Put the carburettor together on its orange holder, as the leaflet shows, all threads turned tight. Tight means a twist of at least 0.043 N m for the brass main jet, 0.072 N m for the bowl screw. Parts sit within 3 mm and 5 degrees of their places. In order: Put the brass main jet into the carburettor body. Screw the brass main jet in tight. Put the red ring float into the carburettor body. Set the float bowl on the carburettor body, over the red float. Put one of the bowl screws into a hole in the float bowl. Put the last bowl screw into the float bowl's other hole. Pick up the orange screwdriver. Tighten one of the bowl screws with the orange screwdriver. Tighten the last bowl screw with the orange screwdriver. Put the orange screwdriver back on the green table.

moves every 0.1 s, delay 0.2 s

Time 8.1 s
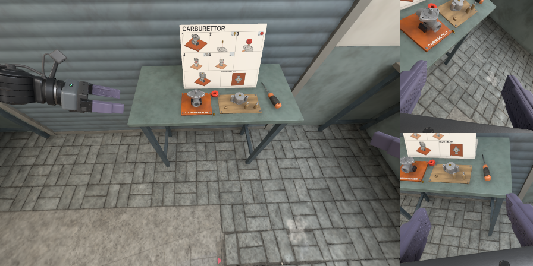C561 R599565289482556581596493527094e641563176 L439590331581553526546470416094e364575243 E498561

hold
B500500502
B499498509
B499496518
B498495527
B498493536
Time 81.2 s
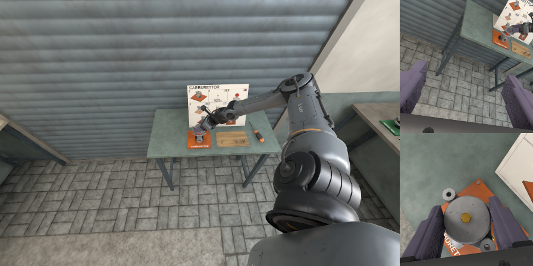C552 R496682400442576529545500589055e581576349 L383590217514553584595470503094e428576110 E435552

R500508500
R500506500
hold
hold
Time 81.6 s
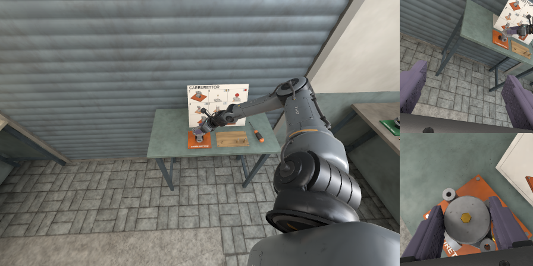C552 R496686400442576529545500589055e580579349 L383590217514553584595470503094e428576110 E435552

R500501500500499500515
hold
hold
hold
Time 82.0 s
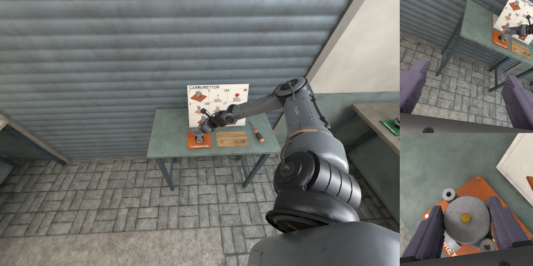C552 R496687400441576529544500590055e580580349 L383590217514553584595470503094e428576110 E435552

hold
hold
R500498501
R500494500
R501489500500501500460
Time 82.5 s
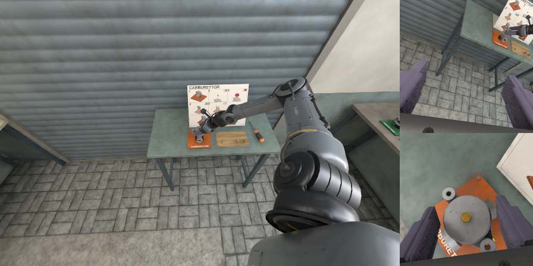C552 R496687400441576529544500590070e580580349 L383590217514553584595470503094e428576110 E435552

R509484499498502498460
R519481498496503496460
R534484496493505493500
R546492493490506490460
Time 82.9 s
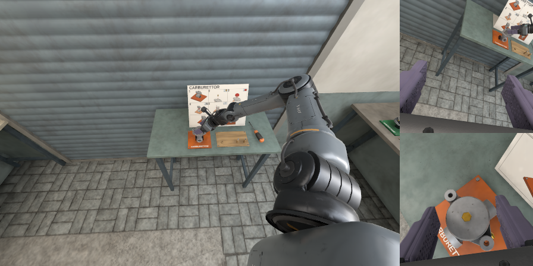C552 R499681400444577529547501589070e583572349 L383590217514553584595470503094e428576110 E435552

R553499492488508489468
R555504492488509489500
R556508492489509488500
R556510492490509487500
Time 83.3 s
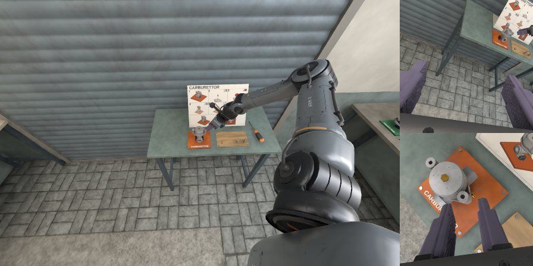C552 R519678397458588521556507582026e587560346 L383590217514553584595470503094e428576110 E435552

R555512493490509487500
R553516492491509487500
R550523493492510487500
R545529493492510487500
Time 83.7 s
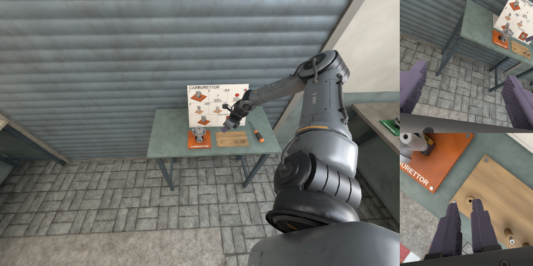C552 R543683393478597511569507572017e587557346 L383590217514553584595470503094e428576110 E435552

R537528494493508488500
R528522495495506491500
R517513498497504495500
R507505500499502497500
